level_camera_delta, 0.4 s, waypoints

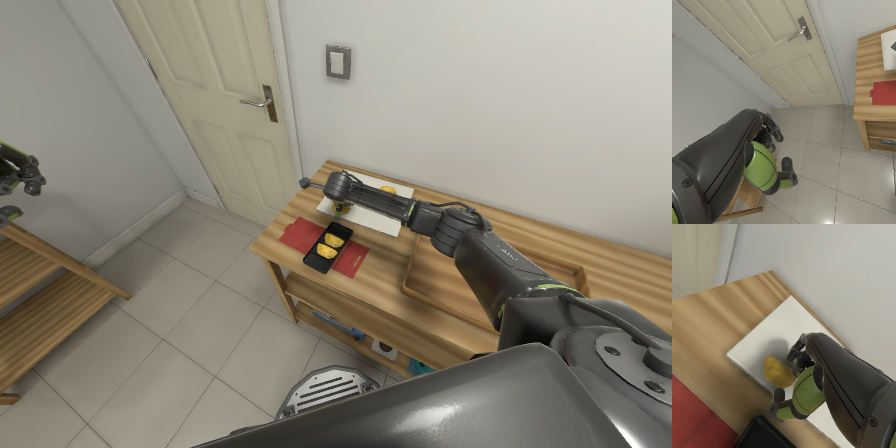R 18 572 546, -1 100 1, 28 -1 96, 29, tips 16 16 107, 16 77 107, 6 44 74, -10 40 66, -21 39 59. L -412 217 211, -1 100 0, 24 1 -97, 15, tips 17 -26 107, 18 -68 108, 6 -43 74, -10 -40 66, -22 -39 60. Base. Head -14 50. Camera 593, 0 77 64, 100 0 0

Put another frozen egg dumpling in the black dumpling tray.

R500518500500500500500t500500500i500500500m500500500r500500500l500500499 L500500500500500500499t500500500i500500500m500500500r500500500l500500500 B500500500 E501500
